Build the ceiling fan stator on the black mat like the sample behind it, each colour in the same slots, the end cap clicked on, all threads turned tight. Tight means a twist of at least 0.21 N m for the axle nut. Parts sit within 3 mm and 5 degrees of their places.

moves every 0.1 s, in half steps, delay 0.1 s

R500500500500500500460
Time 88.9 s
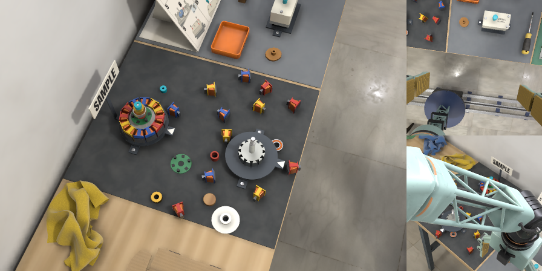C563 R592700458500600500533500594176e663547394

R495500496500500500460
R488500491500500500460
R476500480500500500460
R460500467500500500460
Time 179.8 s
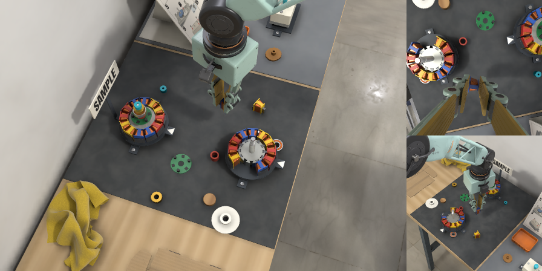C563 R501749398498600501427498568021e592595376

R536450405500566496500
R535470402498568495500
R534490404497568497500
R536498405497568497500
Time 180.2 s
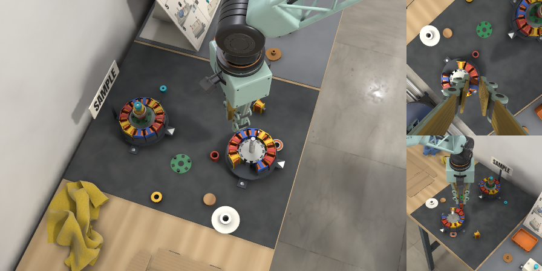C563 R509740378499600501468498595021e600582363

R530512419496558499500
R521530442496540499500
R513550468497522497500
R505562487499510497500
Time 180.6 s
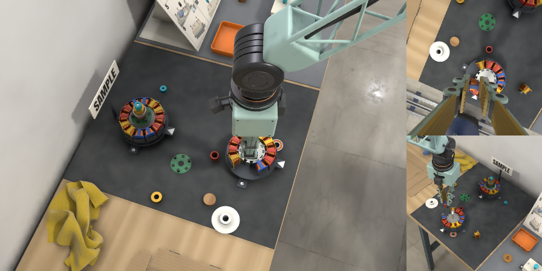C563 R514742363499600501503499600021e602579354

R501556496
R500540500
R500518500
R500506500499500502500
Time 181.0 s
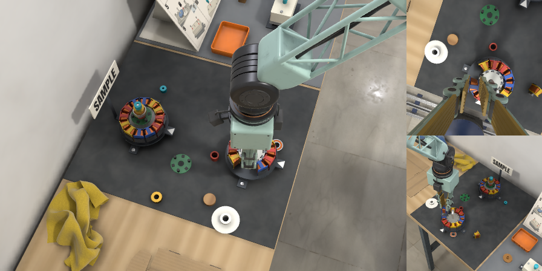C563 R515754362501600501508499600021e597585354

hold
hold
R500504500
R500510500
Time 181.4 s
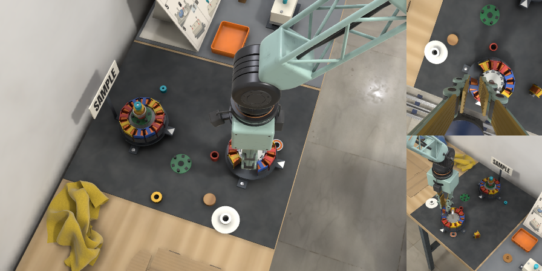C563 R515755362500600500508500600021e597585354

R500518500
R500524500
R500526500
R500526500
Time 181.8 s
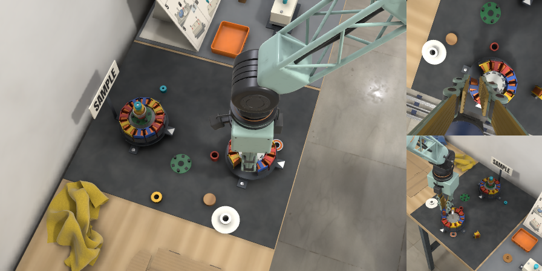C563 R515759362500600500508500600021e595587354

R500524500
R500522500
R500518500
R500512500
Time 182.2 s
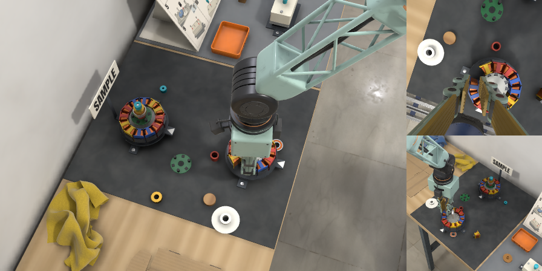C563 R515764362500600500508500600021e592590354

R500508500
R500506500
hold
hold
R500502500500500500510
